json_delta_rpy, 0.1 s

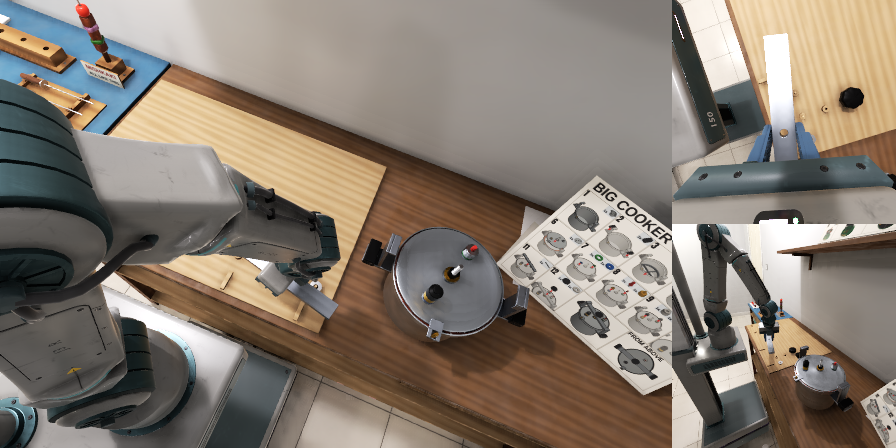R 313 -125 954, 6 29 -96, 97 -24 -1, 32. Base. Camera 100 -247 1626, 46 7 -88, 36 -93 11

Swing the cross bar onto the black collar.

{"arm": {"position": {"x": 4.5, "y": -8.8, "z": 3.2}, "rotation": {"roll": 0.0, "pitch": 0.0, "yaw": -4.1}, "grip": 0.00}}
